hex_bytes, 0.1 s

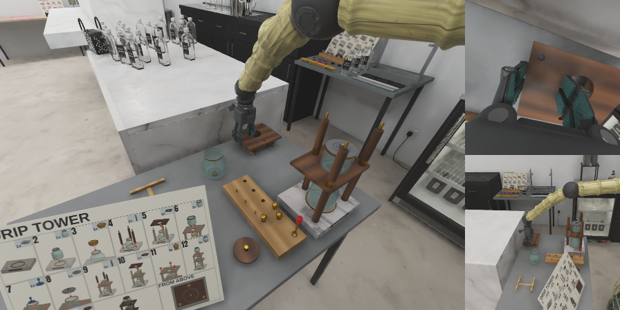R 51 561 811, 0 100 1, 83 -1 55, 60. Camera 1382, 0 64 77, 100 0 0

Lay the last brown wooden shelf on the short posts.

7F48097D68008008008C7
